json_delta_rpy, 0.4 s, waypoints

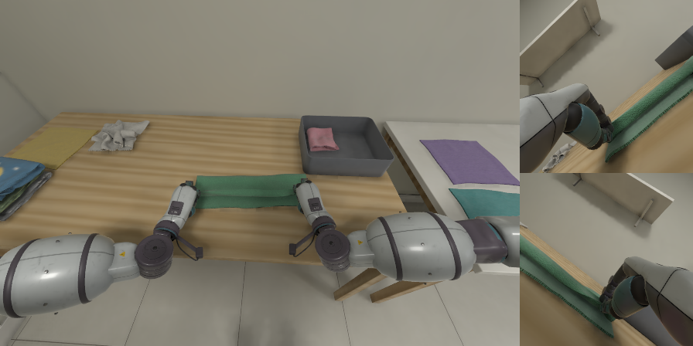R 624 -141 820, 71 3 -70, 69 14 71, 0, tips 20 49 154, 30 64 154, 5 65 156. L 611 228 822, 71 4 -71, -71 13 -70, 0, tips 20 -46 153, 30 -56 153, 6 -64 155. Base. Head 0 49. Camera 212 0 1395, 66 0 -75, 0 -100 0

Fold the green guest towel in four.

{"right": {"position": {"x": -3.2, "y": -0.4, "z": 2.8}, "thumb": {"thumb_x": 4.4, "thumb_y": 30.5, "thumb_z": -12.6}, "index": {"index_x": -0.9, "index_y": -16.7, "index_z": -8.0}, "middle": {"middle_x": 1.5, "middle_y": -12.7, "middle_z": -6.7}}, "left": {"position": {"x": -4.5, "y": 0.0, "z": 3.8}, "thumb": {"thumb_x": 5.3, "thumb_y": -28.1, "thumb_z": -11.3}, "index": {"index_x": -1.6, "index_y": 14.5, "index_z": -6.6}, "middle": {"middle_x": 0.7, "middle_y": 10.8, "middle_z": -5.8}}}
